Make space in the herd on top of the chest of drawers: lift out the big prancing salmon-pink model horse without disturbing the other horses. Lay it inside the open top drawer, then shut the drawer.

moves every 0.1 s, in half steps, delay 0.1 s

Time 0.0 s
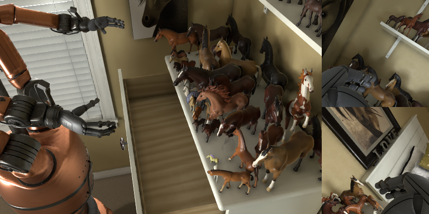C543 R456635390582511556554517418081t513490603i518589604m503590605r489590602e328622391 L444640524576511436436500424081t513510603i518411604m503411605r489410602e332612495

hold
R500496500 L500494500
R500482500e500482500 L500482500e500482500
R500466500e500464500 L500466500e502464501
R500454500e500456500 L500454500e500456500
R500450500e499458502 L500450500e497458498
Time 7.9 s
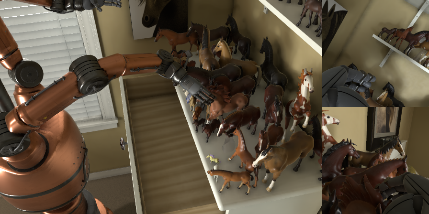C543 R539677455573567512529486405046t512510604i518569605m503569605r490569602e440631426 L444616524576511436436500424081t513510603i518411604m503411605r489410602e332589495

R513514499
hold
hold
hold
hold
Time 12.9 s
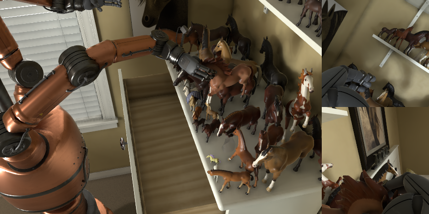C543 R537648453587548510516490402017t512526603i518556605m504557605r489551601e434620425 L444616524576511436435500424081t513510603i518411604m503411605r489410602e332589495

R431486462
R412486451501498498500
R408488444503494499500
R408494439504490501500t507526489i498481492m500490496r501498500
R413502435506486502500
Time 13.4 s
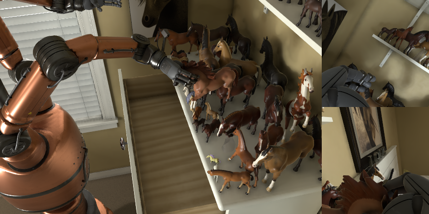C543 R519645443587547512518491402017t512526603i518556605m504557605r489551601e423604411 L444616524576511436435500424081t513510603i518411604m503411605r489410602e332589495

R416508432508484503500
R415510429509482501500r500501500
R415510429509480501500
R420512433509480501500
R427518440508480503500r500499500
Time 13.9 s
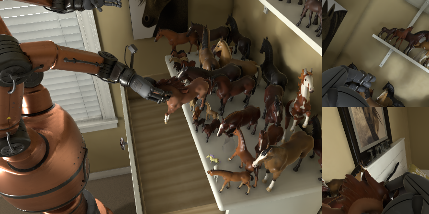C543 R495647423583547531536498407017t513526604i516556605m503556604r490551602e398590385 L444616524576511436435500424081t513510603i518411604m503411605r489410602e332589495

R444536454509480504500r500497499
R462558471509480504500 L500500500
R482580490511482505500
R499594504510482507500r500499500
R508602510510482507500
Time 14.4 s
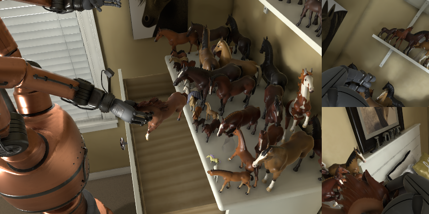C543 R484660415575546547551507414017t513526604i516556605m503556604r490550601e391590378 L444616523576511436435500424081t513510603i518411604m503411605r489410602e332589495

R508604510510482507500
R508604510512482508500t505526488r500501500
R506602509513482506500
R508600510511482505500
R511600512512482508500t505525489r500498499
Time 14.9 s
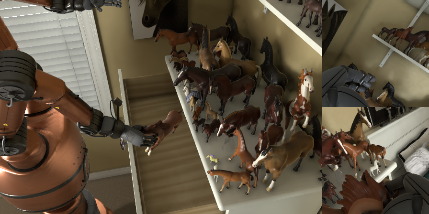C543 R486691419561546565565519426017t513526603i516556605m503556604r489551602e419602382 L444616524576511436435500424081t513510603i518411604m503411605r489410602e332589495

R515596513511484515500
R520590514512488521500
R526582515512492525500
R530578516511494530500
R532576517512494532500
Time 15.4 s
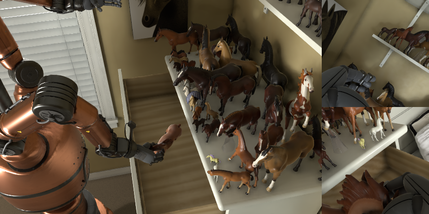C543 R491716423544548576567539437017t512526603i516556605m503556604r489550601e435618380 L444616524576511436436500424081t513510603i518411604m503411605r489410602e332589495

R533576516512496535500
R533574516513496534500
R530570516513498534500
R525566517514500532500
R519558518517504531500
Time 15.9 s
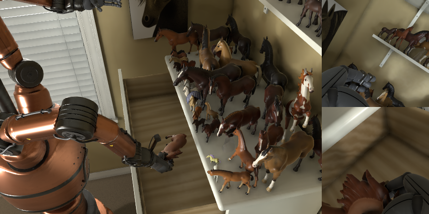C543 R499737428525550583552565445017t513527603i516556605m503556604r489550601e444635378 L444616524576511436436500424081t513510603i518411604m503411605r489410602e332589495

R513552516518508530500
R507548517519510528500
R506546516519512528500t504524490
R507546517521512529500
R507546517519510528500
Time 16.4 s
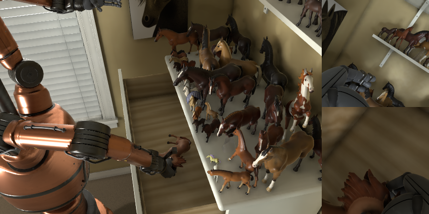C543 R502751433519542589527585454017t513527603i515557605m503556604r489549601e448652375 L444616524576511436435500424081t513510603i518411604m503411605r489410602e332589495

R507546515519510525500
R507542515517510521500t502523490i502479492
R505538511513508516500
R502532508508504510500
R499526502504502505500
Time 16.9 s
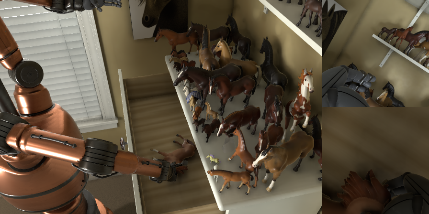C543 R504763437519533593505594466016t514527603i520556605m503556604r489549601e449668376 L444616524576511436435500424081t513510603i518411604m503411605r489410602e332589495

R498520499
R500514500
R500506500500500500500
hold
hold
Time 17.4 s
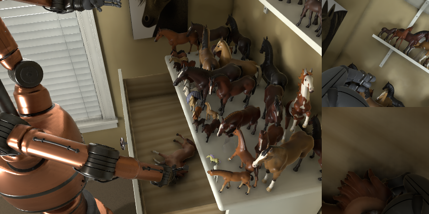C543 R504767437519531593504594467016t513527603i521556605m503555604r489549601e449671376 L444616524576511436435500424081t513510603i518411604m503411605r489410602e332589495

Rt501518494i497485495m500494498
R499498502t500506498i499495498m500498499
R500496500t500499500i500501500m500501500r500501500
R499494497t500497500i501503500m500503500r500504500
R497492486t500495500i501504500m500505500r500506500
R494488474t500483501i500513500m500514501r500515501
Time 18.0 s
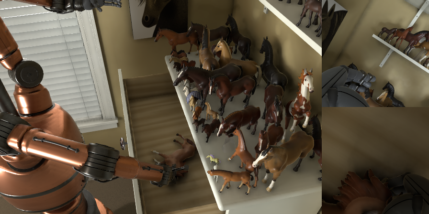C543 R504766436519532593504594467023t513524603i521561606m503558604r489552601e449670375 L444617524576511436435500424081t513510603i518411604m503411605r489410602e332589495

R490486462t500486501i498513499r500515501
R487484455i496510499m500508500r500512501
R484480445t499497500m500501500
R479474439i497500500r500503500e476476447
R477464442497498501500i499497500e476460454
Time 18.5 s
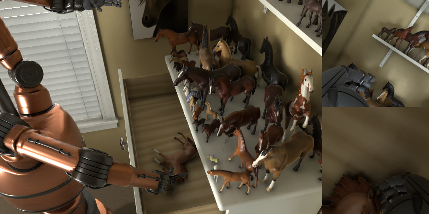C543 R501762425519532593504594467049t513511604i518574605m503570605r489568602e446666367 L444616524576511436435500424081t513510603i518411604m503411605r489410602e332589495

R476454454492494502500r500501500e483440476
R478434482483490503500i501496500e495410514
R479416510475486505500e502384553
R481406528469482506500e500374578
R480406530468482504500
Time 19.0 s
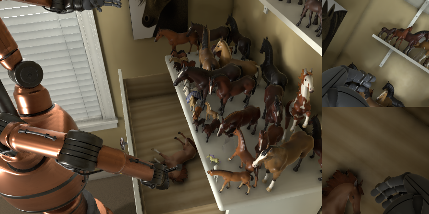C543 R494743420509548587505587451046t512510604i518569605m503569605r489569602e443639370 L444616524576511436436500424081t513510603i518411604m503411605r489410602e332588495

R484422523473486503500
R489442516482490502500
R494470508492494502500
hold
hold
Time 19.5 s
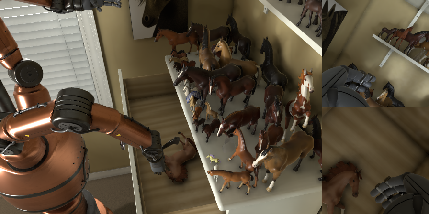C543 R491731423501560580508580440046t512510604i518569605m503569605r489569602e440625381 L444616524576511436435500424081t513510603i518411604m503411605r489410602e332588495

hold
hold
hold
hold
R499498502
hold
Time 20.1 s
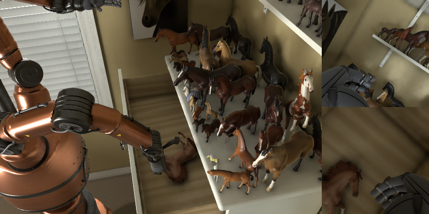C543 R491731423501560580508580440046t512510604i518569605m503569605r489569602e440625381 L444616524576511436435500424081t513510603i518411604m503411605r489410602e332588495

hold
hold
R485484504496500499500
R469464510492498497500
R449442518488498496500
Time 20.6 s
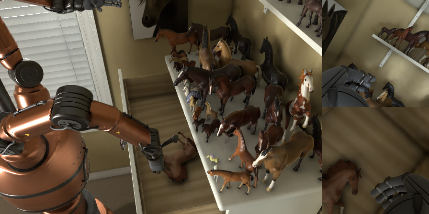C543 R488727424501562578509578438046t512510604i518569605m503569605r489569602e437620384 L444616523576511436435500424081t513510603i518411604m503411605r489410602e332588495

R434430525485498494500
R429424526485498494500
R426430526485498494500
R420456525486496495500
R412486522486494495500
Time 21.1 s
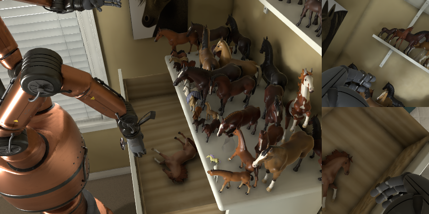C543 R471711430504571570514569429046t512510604i518569605m503569605r489569602e423603393 L444616524576511436435500424081t513510603i518411604m503411605r489410602e332588495

R406508520486494495500
R405522522489494495500
R412532522489494495500
R426542519491494496500
R463564515492494494500
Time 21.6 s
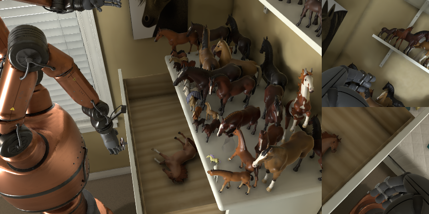C543 R445718436504578562522560423046t512510604i518569605m503569605r489569602e410595415 L444616524576511436435500424081t513510603i518411604m503411605r489410602e332588495

R496584512493496493500
R516598511495498494500
R522596510497498493500e542598604
R526578508497498493500
R529554508496498495500
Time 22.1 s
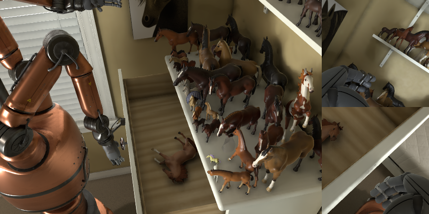C543 R447740439506581559527555421046t512510604i518569605m503569605r489569602e419612440 L444617524576511436436500424081t513510603i518411604m503411605r489410602e332588495

R540526508499498494500
R552508509498496492500
R567500512497494486500
R584498519496492481500i501502501
R595498522494490477500
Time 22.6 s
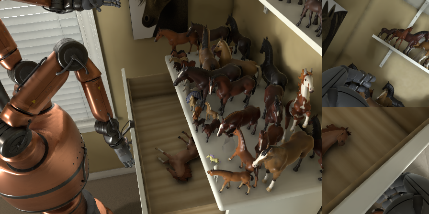C543 R462745442512581557536550421045t512510604i515567605m503569605r489569602e423624447 L443616523576511436436500424081t513510603i518411604m503411605r489410602e332588495

R596498520495488475500i502502501e493538539
R594496519495488475500i504502501
R591494519495490475500
R591494519494490474500i505502500
R593496520494490474500i504503500
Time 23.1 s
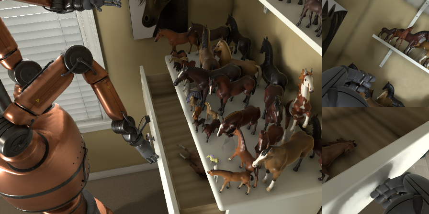C543 R486745446524581554552536423045t512510604i516567606m503569605r489569602e423635455 L444616524576511436436500424081t513510603i518411604m503411605r489410602e332588495

R595496522495488475500i504503500
R593496520497488473500i504503500e504560522
R588494520495490475500i504503500e501564523
R582494518496490478500
R569494516496492481500i503504500
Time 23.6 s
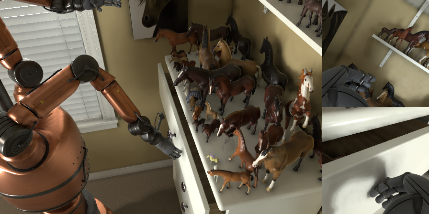C543 R508745451535577553565521427045t512510604i518567605m503569605r489569602e425649459 L444616524576511436436500424081t513510603i518411604m503411605r489410602e332588495

R555496511497494483500
R540498508499496487500i501504500
R530496506498496492500i501505500
R517496504499498494500
Ri501505500
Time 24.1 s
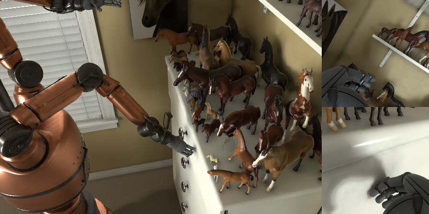C543 R518745453540575553569514429046t512510604i519568605m503569605r489569602e426657460 L444616524576511436436500424081t513510603i518411604m503411605r489410602e332588495

hold
hold
R504498501i501504500
R509498501
R512498501i501505500
R513498502i501505500
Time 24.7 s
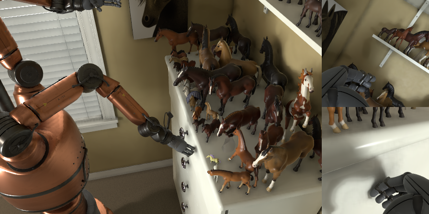C543 R518745453540574553569514429046t512510604i518568605m503569605r489569602e426657460 L444616524576511436435500424081t513510603i518411604m503411605r489410602e332588495

R513498502
R513498502
R513498502
R513498502i501506500
R500500500
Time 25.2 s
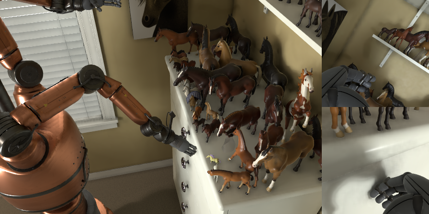C543 R521745454540574553569513429045t512510604i517566605m503569605r489569602e428657458 L444616524576511436435500424081t513510603i518411604m503411605r489410602e332588495

R497500501i502508500
Ri502507500
hold
hold
hold
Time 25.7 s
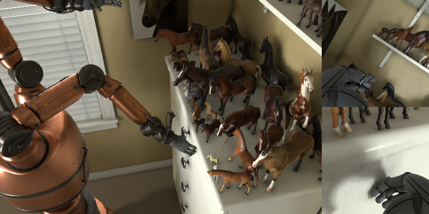C543 R520745454540574553569513429046t512510604i518569605m503569605r489569602e428657459 L444616524576511436436500424081t513510603i518411604m503411605r489410602e332588495

R485496494
R463494487i501506501
R437494478i499499500
R418490470i499495500e453488536
R409488466e448488537
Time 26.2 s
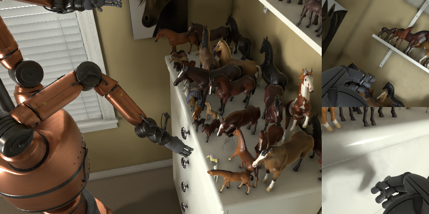C543 R513744451540574554569514429049t512510604i519574606m503569605r489569602e423655462 L444617524576511436435500424081t513510603i518411604m503411605r489410602e332588495

R413490467e451490532
R430492471
R452494479i500499500
R476498489
R491500496
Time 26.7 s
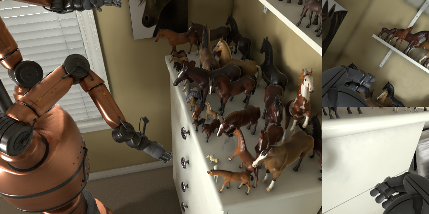C543 R492742443541574553569513429046t512510604i518569605m503569605r489569602e412653469 L444616524576511436435500424081t513510603i518411604m503411605r489410602e332588495

hold
hold
hold
hold
hold
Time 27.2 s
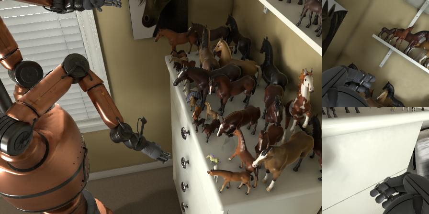C543 R492742443540574554569513429046t512510604i518569605m503569605r489569602e412653470 L444616524576511436435500424081t513510603i518411604m503411605r489410602e332588495

hold
hold
hold
hold
hold
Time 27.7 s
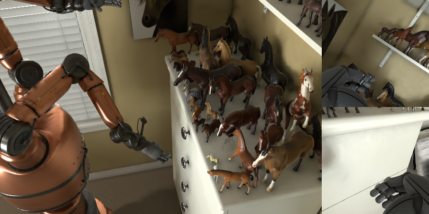C543 R492742443540574554569513429046t512510604i518569605m503569605r489569602e412653469 L444616524576511436435500424081t513510603i518411604m503411605r489410602e332588495

done
